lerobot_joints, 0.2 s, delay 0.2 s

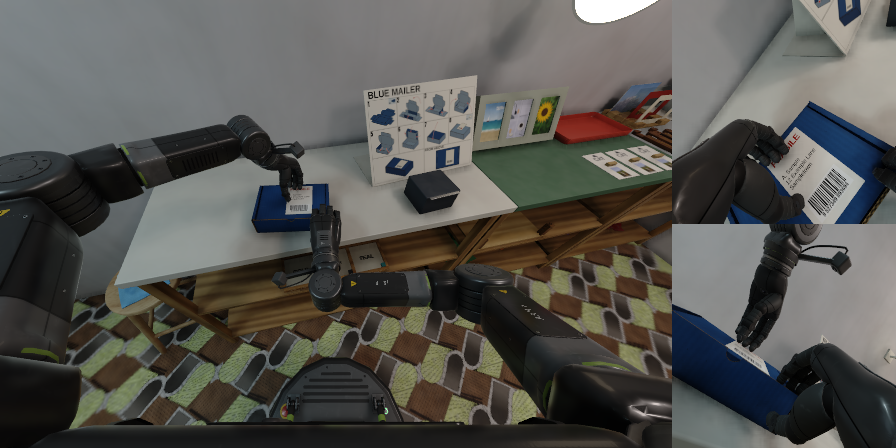R joints 51 14 -92 102 -40 -87 92, 496 46 868, 78 4 -63, 63 3 78, 35, tips 15 21 125, 21 72 126, 4 72 125, -12 72 121, -28 74 109. L joints 93 33 -98 79 82 -55 34, 591 128 900, -18 -5 -98, -94 31 16, 50, tips 15 -14 124, 21 -82 125, 4 -78 125, -12 -81 122, -27 -82 109. Torso joints 275. Base. Head 0 48. Camera 94 0 1359, 63 0 -78, 0 -100 0
{"right_j1.pos": 51.2, "right_j2.pos": 13.9, "right_j3.pos": -91.8, "right_j4.pos": 102.0, "right_j5.pos": -40.3, "right_j6.pos": -86.8, "right_j7.pos": 92.5, "right_grip.pos": 37, "right_thumb_x.pos": 14.8, "right_thumb_y.pos": 21.4, "right_thumb_z.pos": 124.6, "right_index_x.pos": 21.3, "right_index_y.pos": 71.5, "right_index_z.pos": 125.8, "right_middle_x.pos": 3.6, "right_middle_y.pos": 71.7, "right_middle_z.pos": 125.5, "right_ring_x.pos": -12.0, "right_ring_y.pos": 72.3, "right_ring_z.pos": 121.4, "right_little_x.pos": -28.0, "right_little_y.pos": 73.9, "right_little_z.pos": 109.4, "left_j1.pos": 93.0, "left_j2.pos": 32.9, "left_j3.pos": -98.4, "left_j4.pos": 78.7, "left_j5.pos": 81.5, "left_j6.pos": -54.9, "left_j7.pos": 33.8, "left_grip.pos": 52, "left_thumb_x.pos": 15.2, "left_thumb_y.pos": -14.5, "left_thumb_z.pos": 124.5, "left_index_x.pos": 21.1, "left_index_y.pos": -81.7, "left_index_z.pos": 125.3, "left_middle_x.pos": 4.1, "left_middle_y.pos": -77.6, "left_middle_z.pos": 124.6, "left_ring_x.pos": -12.2, "left_ring_y.pos": -80.7, "left_ring_z.pos": 121.8, "left_little_x.pos": -27.4, "left_little_y.pos": -81.8, "left_little_z.pos": 108.9, "t1.pos": 274.7, "forward.pos": 0.0, "left.pos": 0.0, "turn_left.pos": 0.0, "pan.pos": -0.1, "tilt.pos": 47.9}

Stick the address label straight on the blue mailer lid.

{"right_j1.pos": 53.4, "right_j2.pos": 14.9, "right_j3.pos": -90.5, "right_j4.pos": 107.6, "right_j5.pos": -37.1, "right_j6.pos": -89.5, "right_j7.pos": 88.7, "right_grip.pos": 40, "right_thumb_x.pos": 14.8, "right_thumb_y.pos": 17.4, "right_thumb_z.pos": 124.7, "right_index_x.pos": 21.4, "right_index_y.pos": 76.0, "right_index_z.pos": 125.7, "right_middle_x.pos": 4.1, "right_middle_y.pos": 74.0, "right_middle_z.pos": 125.3, "right_ring_x.pos": -12.1, "right_ring_y.pos": 72.3, "right_ring_z.pos": 120.9, "right_little_x.pos": -28.0, "right_little_y.pos": 78.9, "right_little_z.pos": 109.4, "left_j1.pos": 95.5, "left_j2.pos": 34.0, "left_j3.pos": -97.1, "left_j4.pos": 80.3, "left_j5.pos": 83.6, "left_j6.pos": -58.5, "left_j7.pos": 33.4, "left_grip.pos": 68, "left_thumb_x.pos": 15.2, "left_thumb_y.pos": -7.4, "left_thumb_z.pos": 124.4, "left_index_x.pos": 21.1, "left_index_y.pos": -87.1, "left_index_z.pos": 125.4, "left_middle_x.pos": 3.7, "left_middle_y.pos": -93.4, "left_middle_z.pos": 125.8, "left_ring_x.pos": -12.5, "left_ring_y.pos": -87.6, "left_ring_z.pos": 121.7, "left_little_x.pos": -27.4, "left_little_y.pos": -87.3, "left_little_z.pos": 108.9, "t1.pos": 273.8, "forward.pos": 0.1, "left.pos": -0.2, "turn_left.pos": 0.0, "pan.pos": 0.0, "tilt.pos": 47.9}
